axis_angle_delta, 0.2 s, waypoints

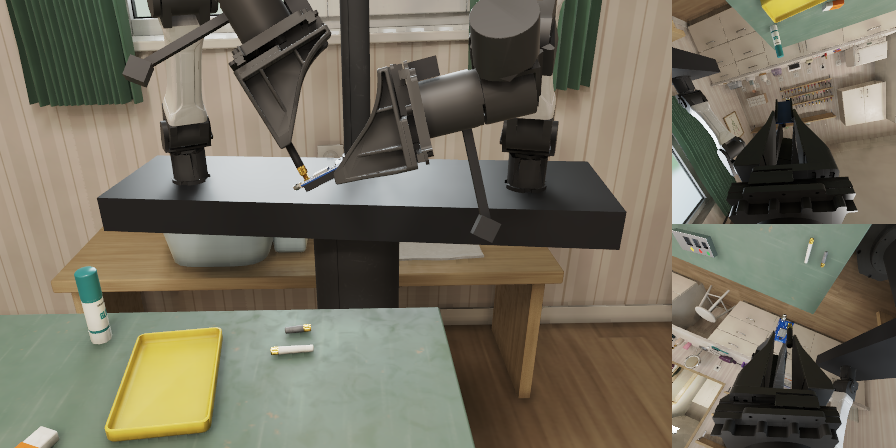R 450 -16 253, 14 51 -85, -93 -23 -30, 24. L 452 53 214, 8 -97 -23, 99 4 17, 25. Camera 1003 135 410, -90 -16 -41, -16 99 -4

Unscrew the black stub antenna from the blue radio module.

right position: 0.0 0.5 -0.5; rotation: 0.16 0.52 -0.84 24.1; gripper: 2.4
left position: 0.0 0.0 0.0; rotation: 0.51 -0.11 0.85 0.2; gripper: 2.3
